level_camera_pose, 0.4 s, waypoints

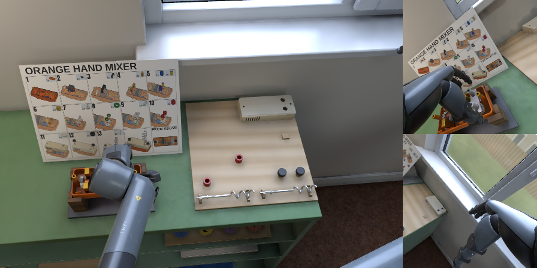R 521 606 579, 0 100 0, -40 0 92, 96, tips 17 -13 122, 29 106 123, 6 107 125, -18 107 121. L -161 869 431, 3 100 3, 23 3 -97, 51, tips 17 0 124, 28 -91 125, 6 -44 75, -13 -40 66. Camera 1011, 3 84 53, 100 -4 0
R630651395500600500460500592096t500500500i500500500m500500500r500500500 L460717358503600503523503403051t500500500i500500500m500500500r500500500

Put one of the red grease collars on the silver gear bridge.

L465715359503600503523503403051t501500500
